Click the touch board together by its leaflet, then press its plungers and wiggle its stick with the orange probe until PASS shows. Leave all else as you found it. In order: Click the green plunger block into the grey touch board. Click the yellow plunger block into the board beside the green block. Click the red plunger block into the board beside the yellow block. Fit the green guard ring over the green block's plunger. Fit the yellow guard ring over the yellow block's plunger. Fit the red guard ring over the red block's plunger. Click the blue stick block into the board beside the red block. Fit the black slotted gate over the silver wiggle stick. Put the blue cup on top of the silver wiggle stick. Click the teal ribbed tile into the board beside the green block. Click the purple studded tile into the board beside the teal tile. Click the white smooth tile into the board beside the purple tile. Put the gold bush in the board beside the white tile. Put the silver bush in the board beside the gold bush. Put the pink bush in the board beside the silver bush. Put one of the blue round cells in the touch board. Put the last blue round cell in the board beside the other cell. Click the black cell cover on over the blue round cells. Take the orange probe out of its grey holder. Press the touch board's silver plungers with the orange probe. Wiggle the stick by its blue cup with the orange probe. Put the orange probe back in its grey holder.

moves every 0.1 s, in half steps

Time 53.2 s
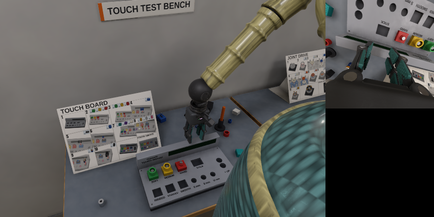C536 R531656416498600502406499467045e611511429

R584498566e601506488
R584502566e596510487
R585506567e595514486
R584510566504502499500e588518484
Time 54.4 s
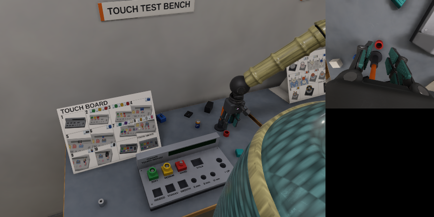C536 R578675453497600506406499467045e659529424

R510548510e487524518
R503532503e486516514
R500514500e493508507
R499504499
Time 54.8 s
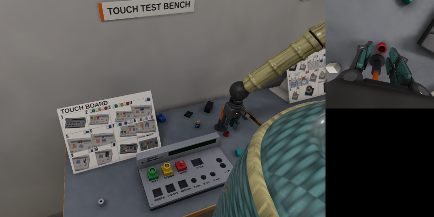C536 R580681454497600506406500467045e657533427

hold
R499500499
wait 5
R499498499
hold
hold
hold
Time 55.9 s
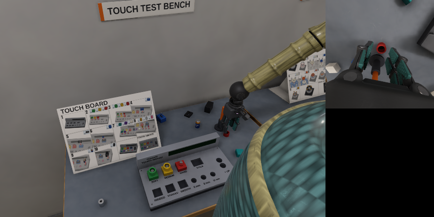C536 R579681454497600506406500467045e657533427

R496516493
R493530490
R496538493
R499534499e489524514
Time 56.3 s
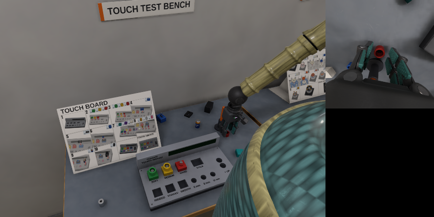C536 R579687453498600506406500467045e653535429

R500522497
hold
hold
hold
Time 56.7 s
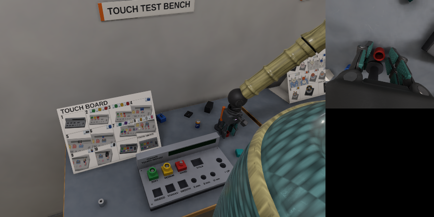C536 R579689452497600506406500467045e653538430

R499498499501500499460
R500500500501500499460
R500500500500500500460
R499500499500500500473
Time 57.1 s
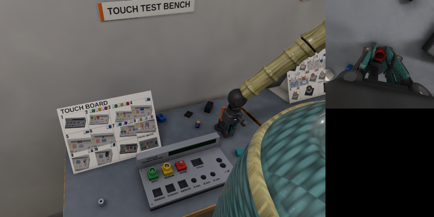C536 R579689453498600506406500467026e653537431

hold
hold
R499482499
R499456499
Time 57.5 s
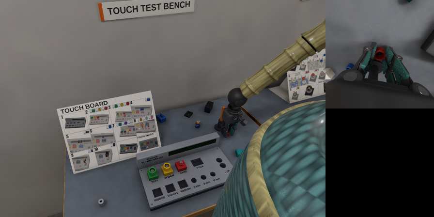C536 R579686453498600507406500467026e653536430

R492430491e524462473
R479414481e522454471
R465412470497500500500e503450475
R451420458496500499500e486450483
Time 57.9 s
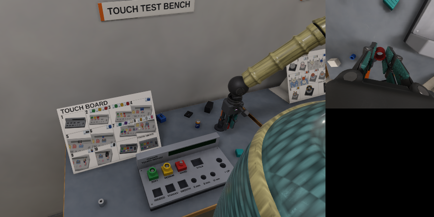C536 R573669448497600506406499467026e657527424

R438434448e468456493
R431444441e452458499
R427456437496500499500e442464506
R423466435e433470512
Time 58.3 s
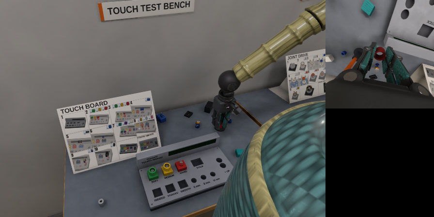C536 R559657435499600504406500467026e647517424

R420478433e425476515
R419488431497500500500e418480516
R419496428e408486517
R419502431496500501500e402490517
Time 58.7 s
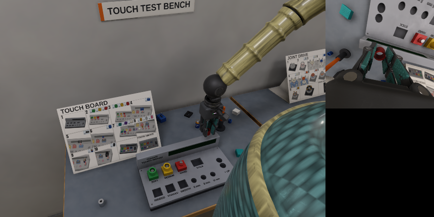C536 R542655420500600503406501467026e628512427

R417510430e398496519
R419516431496500501500e395504516
R422526431e390512516
R424532434e390520513
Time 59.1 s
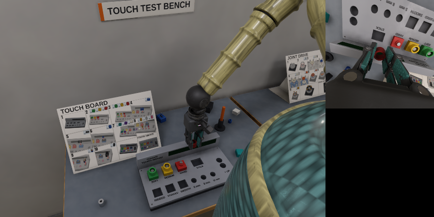C536 R525659406500600501406501467026e604512430

R431538441e397526512
R444542451499500501500
R461540466
R479536481499500501500
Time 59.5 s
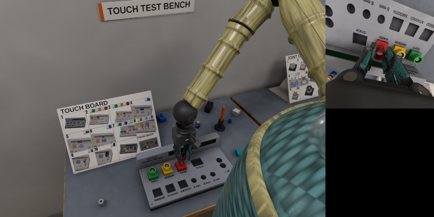C536 R515667397500600501406501467026e584517432

R492526494
R499516499
hold
hold
hold
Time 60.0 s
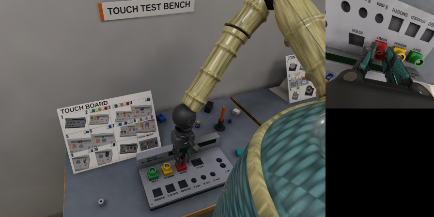C536 R514671396500600500406500467026e581520433

hold
hold
hold
R500502500
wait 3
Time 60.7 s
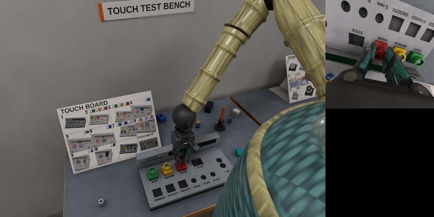C536 R514671397500600500406500467026e581520433

R499502499508500503500e492498497
R499504499514500506500
R500510497511500506500
R499514499
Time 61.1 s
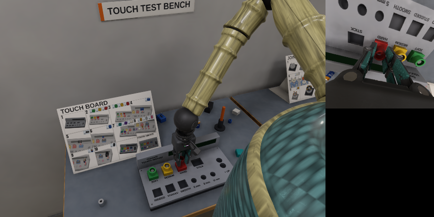C536 R514672396497600507406499467026e579520432

R500520500
R500522500
R500516500
R500510500
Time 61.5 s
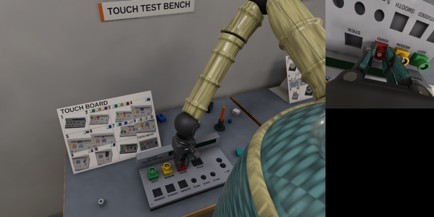C536 R514676396497600507406499467026e577524433

R500504500
hold
hold
R499504499501500499537
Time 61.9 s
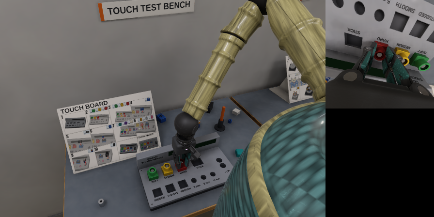C536 R514676396497600507406499467026e577524434

hold
hold
hold
hold
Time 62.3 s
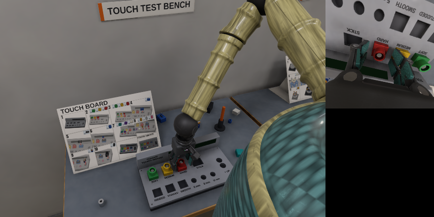C536 R514677396497600508406500467063e575524433

R500500500
R500484503
R500454506500502500500
R500436517497512500500
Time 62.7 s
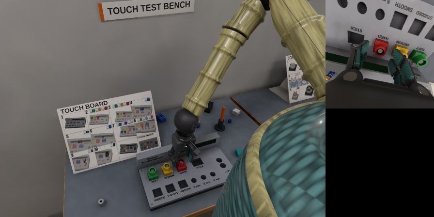C536 R514671397497600507405500469063e578520432

R501440533497526500500e550460488
R501454547499534499500e548476495
R501468555499536499500
R501478552497536500500
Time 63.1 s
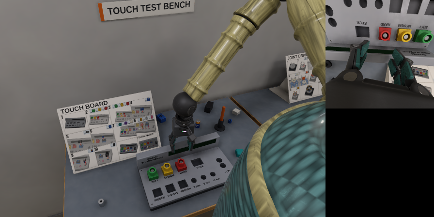C536 R514662408499600506400500493063e588514430

R499482551497538500500
R499486548497536500500
R501488550499536499500e524504505
R499492548499536499500
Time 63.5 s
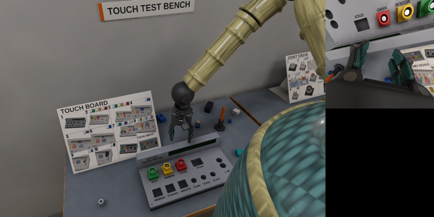C536 R514659418501600504402500521063e594513431

R498494547499536501500
R498494549499538501500
R498494549499538501500e516508504
R498498549499536501500e514510506
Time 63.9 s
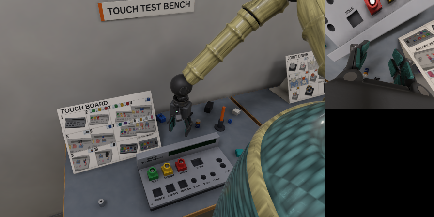C536 R514658429501600502412500547063e598515432

R498500549499536501500e508510506
R497498551500536500500e506508506
R495498552500536500500
R494500557499536501500
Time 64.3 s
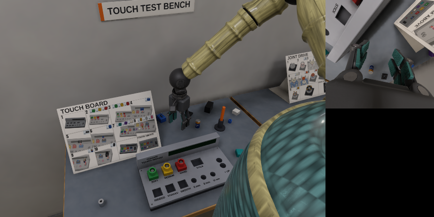C536 R513658441501600501428500570063e599517433

R492502564499536501500e503516509
R489504575500532503500e503524511
R486508589500522503500e498532516
R480510600500512500500e491542520
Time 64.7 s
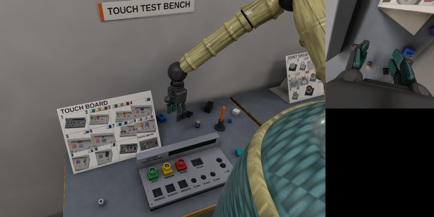C536 R511659458500600500444500583063e599522435

R476512604e484548521
R471516601e477550520
R465518596501500501500e467552518
R459520587e459556518
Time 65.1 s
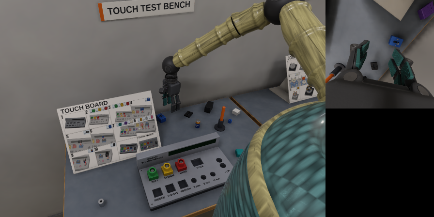C536 R504662480500600499445501584063e594534440

R453522572e452552514
R451526548e449542508
R452526519e453532504
R462526498
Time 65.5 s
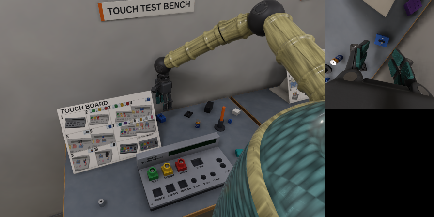C536 R494668489500600499445501583063e584544442

R476530487
R489524489
R494514494
R499506499
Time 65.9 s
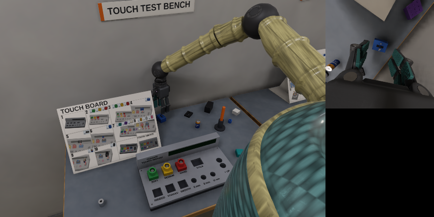C536 R492672487500600500445500583063e580546442

hold
hold
hold
R497520497
R496542496
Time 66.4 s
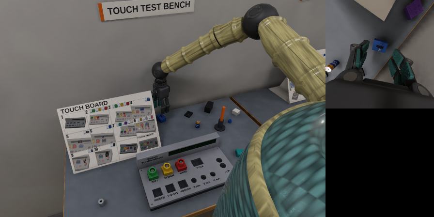C536 R492674487500600500445500583063e579547443

R496554496e489536506
R496552499e491536506
R500546497e491534506
R499532499e491522503
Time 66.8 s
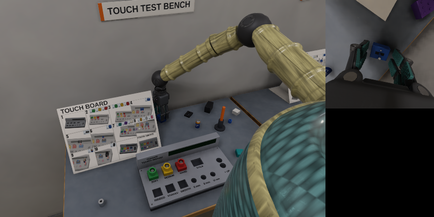C536 R491685487500600500445500583063e577555444

R499516499
hold
hold
hold
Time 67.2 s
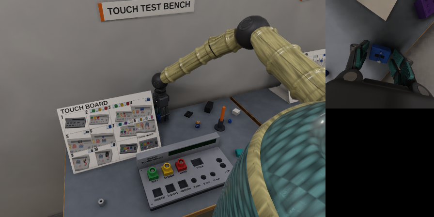C536 R491687487500600500445500583063e576556444

R500500500500500500460
R500500500500498500460
R499500499500498500460
R499500499500500500460
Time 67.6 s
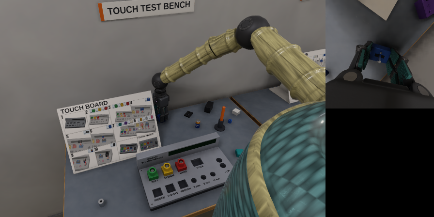C536 R491687487500600500444500583047e576556444

R501496499500502500490
R509472497500500500490
R521448493500498500490
R547436482500490500500e558442496
